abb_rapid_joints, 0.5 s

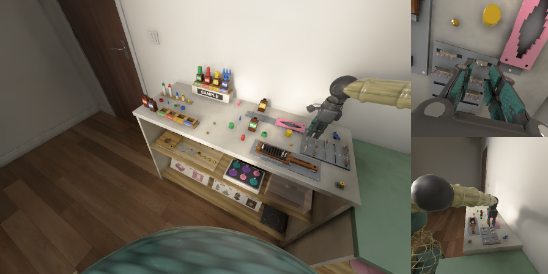R joints 124 54 44 97 -72 -71 -38, 765 -416 70, 0 0 -100, 94 -34 0, 30. Torso joints 592. Base. Head 10 45. Camera 130 13 593, 69 12 -71, 17 -99 0
MoveAbsJ [123.5,53.8,43.8,96.6,-72.3,-70.8,-38.2], vmax, fine, tool0;
g_MoveTo 29.6;
Set_torso [592.0];
Set_base [0.0,0.0,0.0];
Set_head [9.6,45.3];

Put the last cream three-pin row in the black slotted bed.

MoveAbsJ [123.2,53.7,43.5,96.3,-72.6,-70.2,-38.3], vmax, fine, tool0;
Set_base [0.1,0.0,0.0];
